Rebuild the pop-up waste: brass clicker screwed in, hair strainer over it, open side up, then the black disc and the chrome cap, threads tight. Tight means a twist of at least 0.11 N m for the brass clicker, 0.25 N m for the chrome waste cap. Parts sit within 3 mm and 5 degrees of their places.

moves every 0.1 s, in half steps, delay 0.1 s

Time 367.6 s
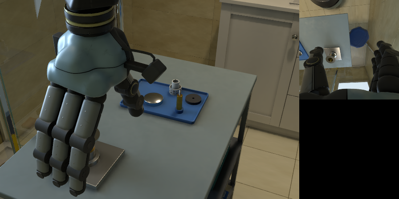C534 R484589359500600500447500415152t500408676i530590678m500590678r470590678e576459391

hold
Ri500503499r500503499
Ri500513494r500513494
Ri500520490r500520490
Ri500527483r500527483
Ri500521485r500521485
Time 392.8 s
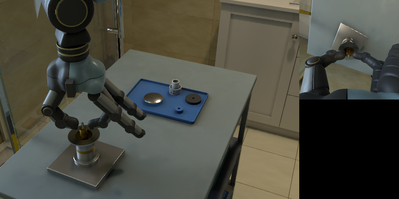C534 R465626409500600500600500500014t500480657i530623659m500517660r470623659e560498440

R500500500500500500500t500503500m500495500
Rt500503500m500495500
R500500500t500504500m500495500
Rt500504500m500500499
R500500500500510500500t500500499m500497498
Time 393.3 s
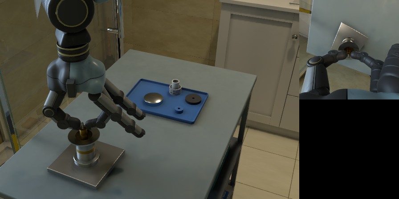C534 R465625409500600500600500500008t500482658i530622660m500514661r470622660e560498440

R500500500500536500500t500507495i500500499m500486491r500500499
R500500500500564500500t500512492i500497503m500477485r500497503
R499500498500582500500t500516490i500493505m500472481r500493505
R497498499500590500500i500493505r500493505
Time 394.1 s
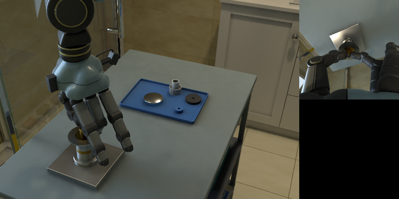C534 R466626409501600500551500414008t500484658i530608670m500515661r470608670e558489426

R490500502501598502500i500494503r500494503
R490500502500598500500
R491502504500596500500i500494503m500471480r500494503
R492502506503596501500i500494503r500494503
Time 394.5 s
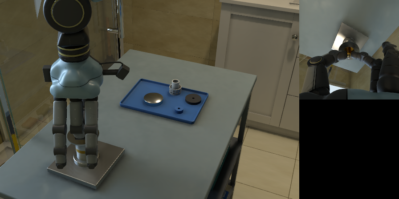C534 R466625408500600499482499402008t500484658i530601673m500515661r470601673e556486417

R491502509503598501500
R492502510500600500500
R494502511500600500500i500497501r500497501
R494502511500602500500
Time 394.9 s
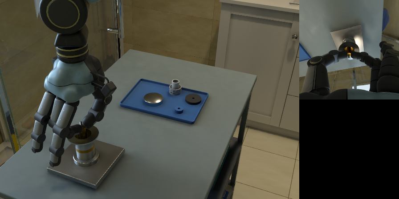C534 R465626408500600500416500446008t500484658i530596676m500514661r470596676e554483407

R496500511501602502500
R498500514503602501500
R499500516502602499500
R500500515500602500500
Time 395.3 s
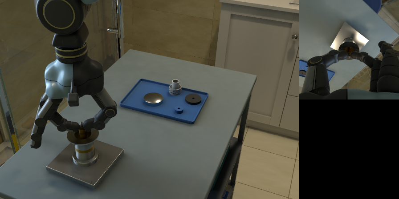C534 R464626408500600500402500518007t500483658i530594677m500514661r470594677e552482397

R502500514500602500500
R504502514502602499500
R505502511502602499500
R508502512502602499500
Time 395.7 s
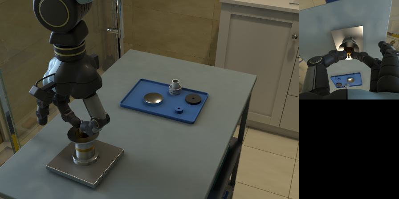C534 R463625408500600500434500575007t500483658i530594677m500514661r470594677e550483387

R509502511500602500500
R510502508501600502500
R510500507502600499500
R511500504502602499500
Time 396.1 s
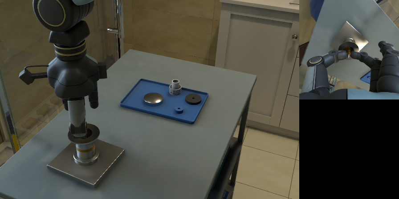C534 R464626410500600500512500599007t500483658i530594677m500513661r470594676e548484378

R510500502502602499500
R509500500500600500500
R508500498500598500500
R507500497502598499500
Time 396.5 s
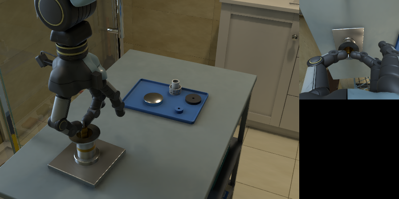C534 R464626410500600499570501571007t500483658i530594677m500513661r470594676e546486369

R506500495502596499500t500517488
R504500494500594500500
R503500492500582500500
R501498493500566500500t500514491m500477485
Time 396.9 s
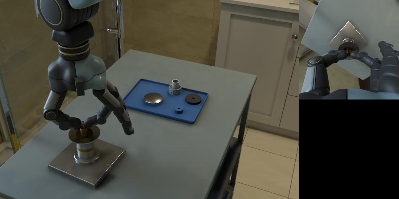C534 R465626410499600500600501502007t500483658i530594677m500513661r470594676e545490360

R501498493500542500500t500505497m500490495
R499498494499520498500t500499500m500499500
R498500492499508498500m500501500
R497500495t500499500
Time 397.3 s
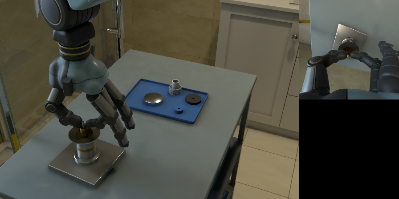C534 R465626410500600500598500481008t500482658i530594677m500513661r470594676e544491357

Rt500498500m500502500
Rt500496500m500503500
Rt500494500i500509496m500507500r500509496
Ri500517491m500507499r500517491
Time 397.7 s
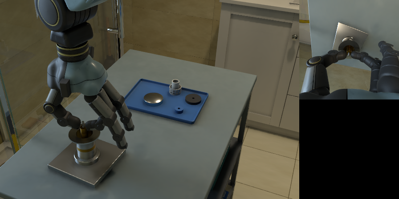C534 R465626409500600500598500481015t500479658i530596676m500517661r470596676e544491357

Ri500517490m500505499r500517490
R502500499500486500500i500516489m500502499r500516489
R500500500500456500500i500515489r500515489
R501500502500430500500
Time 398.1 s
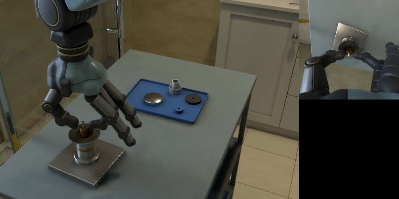C534 R465626409500600500599500489022t500476658i530615665m500522660r470615665e545490358

R502498504500414500500i500507495r500507495
R501498502500408500500
R498498501500404500500i500501499r500501499
R498500501500404500500i500501499r500501499
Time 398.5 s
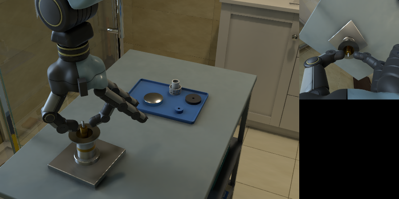C534 R465626410500600500581500559023t500476658i530623659m500522660r470623659e546486367

R501500502500402500500
R501500502497402499500
R498498501497400499500
R498500501500400500500
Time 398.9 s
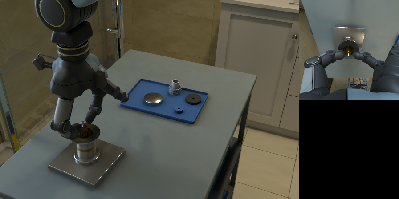C534 R465626410500600500529500596023t500476658i530623659m500522660r470623659e548484377

R498500501500400500500
R499500498500400500500
R498498501498400501500
R499498498497400499500
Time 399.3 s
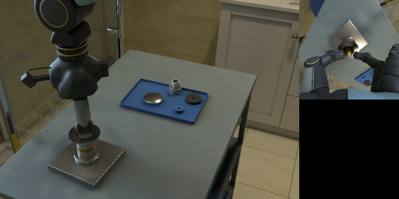C534 R464626410500600500447500585023t500476658i530623659m500522660r470623659e550482387

R500498500499402498500
R500502500500400500500
R499500498500400500500
R501500497500400500500
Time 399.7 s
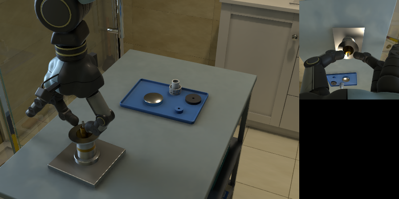C534 R464626410500600501403500525023t500476658i530623659m500522660r470623659e552482397

R501500497499400498500
R502500499497400499500
R500498500498402501500
R500500500500402500500
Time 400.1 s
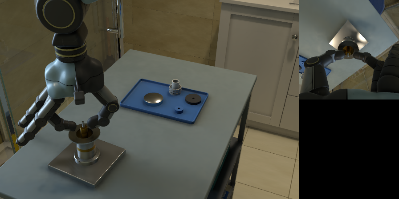C534 R464626409500600500408500461023t500476658i530623659m500522660r470623659e554483407

R501500497500400500500
R501500497500402500500
R503500501499404498500
R502500499499404498500
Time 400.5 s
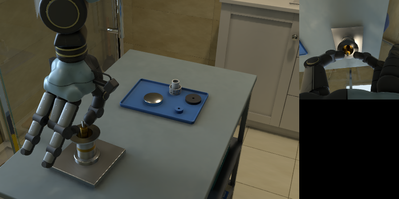C534 R465625409500600501467501406023t500476658i530623659m500522660r470623659e556486416

R500500500498404501500
R503500501498406501500
R503500501500406500500
R502500499500404500500
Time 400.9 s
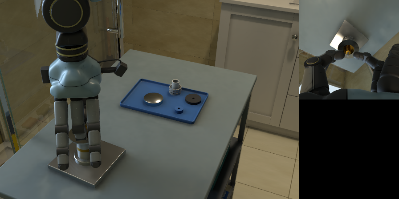C534 R465625409500600500537500407023t500476658i530623659m500522660r470623659e558489425

R502500499500404500500
R503502501500406500500
R501500502500408500500
R501500502500412500500
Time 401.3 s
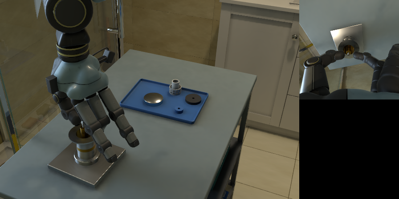C534 R465626409500600500589500454023t500476658i530623659m500522660r470623659e559494434

R501500502500424500500
R501502502500440500500t500503500m500498500
R500502500500464500500t500505500m500495500
R500498500500484500500t500505500m500495500
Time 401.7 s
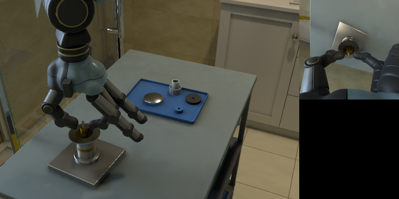C534 R465626409500600500600500496021t500477658i530623659m500521660r470623659e560497439

R502498499500494500500t500504500m500495500
Rt500504500m500495500
Rm500495500
Rt500504499m500495500
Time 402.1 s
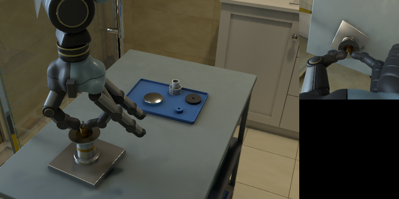C534 R465626409500600500600500500009t500482659i530623659m500514660r470623659e560497439

Rt500501499m500499500
R500500500500520500500t500506496i500499500m500489494r500499500
R500502500500550500500t500510493i500497503m500484489r500496503
R500500500500574500500t500507495i500496504m500487492r500496504
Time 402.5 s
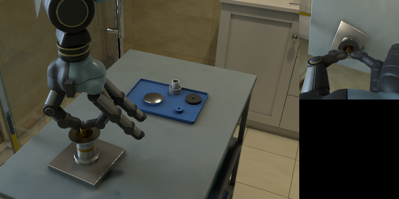C534 R465625409500600500597500476003t500484658i530619662m500509658r470617664e560496437

R500500500500586500500t500505497m500491495r500499501e495482474
R500500500500590500500m500495498
R500500500500594500500t500505498m500494498
R501500497500596500500t500506497m500493497
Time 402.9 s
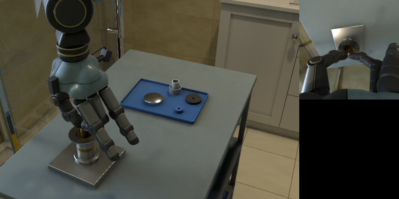C534 R465625409500600500567500426003t500484657i530616664m500509658r470618663e558491430

R501502497500596500500t500507497i500501499m500492496
R501502497500596500500t500508496m500491495r500499500
R499502498500596500500i500501499m500490495r500499501
R499502498498596501500t500509496i500501499m500489495r500499501
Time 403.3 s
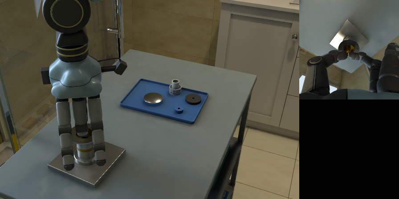C534 R464625409500600501492501400000t500485657i530614666m500508658r470617664e557487421

R501502497498596501500t500509495m500489494r500496503
R500500500500594500500t500509496m500489494r500498501
R500500500500596500500i500503498m500488493
R500500500500598500500i500503498m500487493r500498501
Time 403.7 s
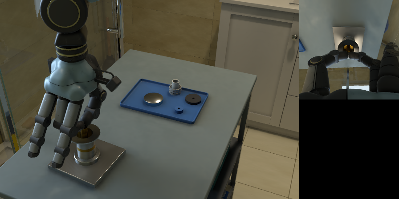C534 R464626409500600500435500424000t500486657i530612667m500508658r470614666e555484412

R500500500500600500500t500509495i500502498m500486492r500494504
R499500498500600500500
R499500498500600500500t500510495m500485491r500494504
R499500498502600499500t500511494i500495503m500484490
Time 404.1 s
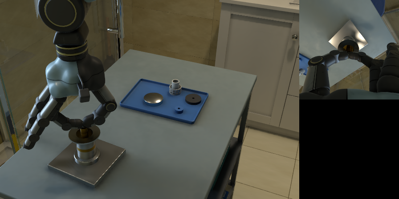C534 R464626410500600499401500489000t500486657i530614666m500508658r470608669e553483402

R499500498502600499500i500493505r500496502
R499500498500600500500i500493505m500483489
R499500498500600500500t500512493i500495503m500482489r500497501
R499500498502600499500i500498501m500482488r500497501
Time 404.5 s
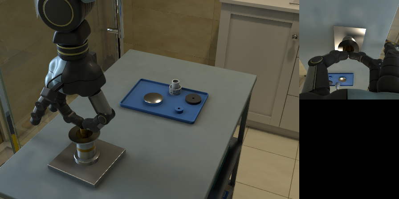C534 R465626410500600499420500560000t500486657i530606671m500508658r470604672e551482393

R499500498502600499500t500513493i500498501m500481488r500497502
R499500498500600500500t500513492i500497501m500480487
R497500499500600500500
R497500497500602500500t500514492i500496502m500479486r500497501
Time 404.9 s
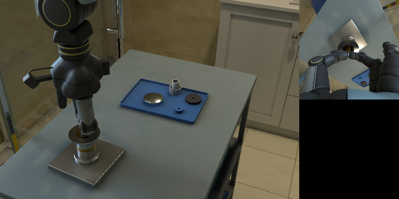C534 R465626410500600500483500598000t500486657i530602672m500508658r470601673e549482382

R497500499500602500500t500514491i500496502m500478485r500497501
R497500499500600500500
R497500499500600500500t500515491i500496502m500477484r500498501
R497500499500598500500
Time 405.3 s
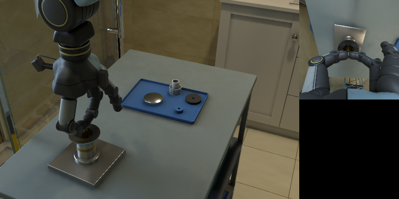C534 R466626410500600500555500583000t500486657i530599674m500508659r470598674e548484372

R496500500500596500500t500515490i500497501m500476482r500497501
R496500502500596500500
R496500502500596500500
R496500502500590500500i500499501r500499501
